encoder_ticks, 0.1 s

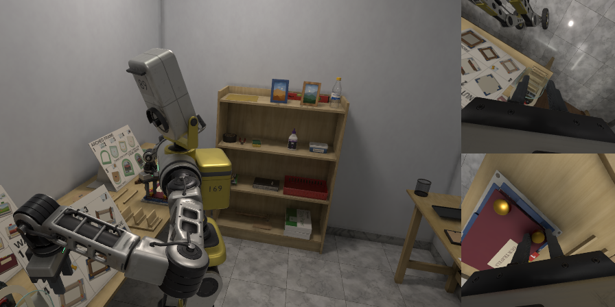R joints 82 120 -121 107 -98 53 -132, 131 -555 47, 0 0 -100, 87 50 0, 31. L joints 82 86 -65 110 111 -102 17, 338 368 311, -5 -26 -97, 19 95 -26, 36. Torso joints 472. Base. Camera 149 1017 846, -25 -91 -34, -97 25 6
2983,3417,667,3261,934,2646,544,31,2982,3027,1312,3298,3307,883,2241,36,472,0,0,2048

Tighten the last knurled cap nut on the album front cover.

2972,3412,670,3260,937,2638,364,31,2981,3027,1311,3298,3306,884,2240,36,473,0,0,2048
